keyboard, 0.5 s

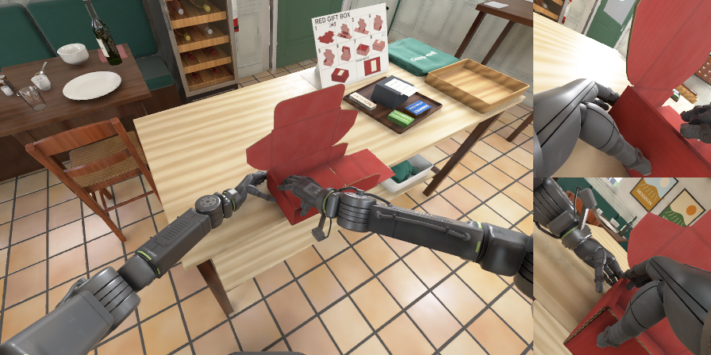R 68 555 379, -26 92 30, -60 -40 69, 76, tips 11 -6 104, 18 88 105, 1 78 107, -11 90 102, -23 87 86. L 14 593 456, 96 26 8, 9 0 -100, 81, tips 13 11 103, 18 -84 106, 3 -90 105, -11 -90 102, -24 -88 86. Base. Head 0 50. Camera 1418, 0 77 64, 100 0 0

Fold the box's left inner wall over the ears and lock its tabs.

R> d43 r53 s12 k1 e5 l1 z4 thumb 2 -7 -1 middle 2 24 -1 L> a48 r28 s26 i5 e8 j6 x1 index -1 -4 -1
